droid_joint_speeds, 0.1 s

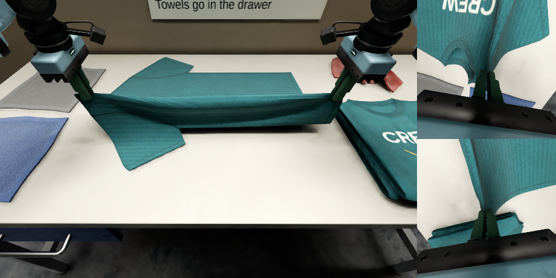R joints 129 43 -85 76 90 -96 -57, 627 -317 929, 9 0 -100, 100 0 9, 4. L joints 133 42 -91 77 93 -93 -56, 629 300 930, 10 0 -100, -100 1 -10, 5. Torso joints 314. Base. Head 0 48. Camera 222 0 1213, 67 0 -74, 0 -100 0

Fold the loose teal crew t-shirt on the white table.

[0.16, -0.22, 0.09, -0.41, -0.05, -0.10, -0.27, 0.99, 0.13, -0.23, 0.10, -0.47, -0.02, -0.11, -0.23, 0.94, 0.000, 0.000, 0.000, 0.00, 0.00, 0.00]
